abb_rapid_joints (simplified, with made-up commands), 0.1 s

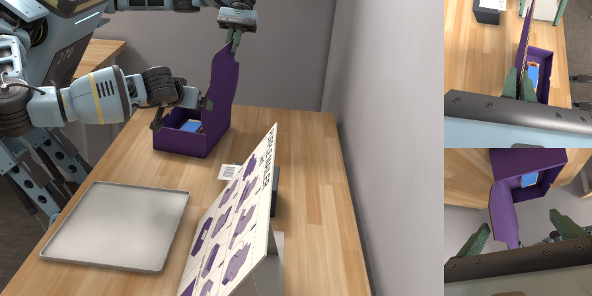R joints 86 61 -54 96 126 -64 -63, 535 -232 182, 11 86 -50, -99 13 0, 110. L joints 120 14 -72 61 -67 81 -50, 609 -16 272, -9 -64 -76, -99 12 1, 8. Torso joints 383. Base. Camera 815 -1403 656, -14 88 -45, 98 18 4
T_ROB_R: MoveAbsJ [85.7,61.1,-53.5,95.7,126.5,-64.4,-62.8], v10, fine, tool0;
T_ROB_R: g_MoveTo 110.0;
T_ROB_L: MoveAbsJ [119.6,14.4,-72.0,60.8,-67.1,80.5,-49.5], v10, fine, tool0;
T_ROB_L: g_MoveTo 8.0;
Set_torso [383.3];
Set_base [0.0,0.0,0.0];

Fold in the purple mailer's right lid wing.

T_ROB_L: MoveAbsJ [119.6,14.5,-72.0,60.9,-67.1,80.5,-49.5], v10, fine, tool0;
T_ROB_L: g_MoveTo 0.2;
Set_base [0.0,0.1,0.0];
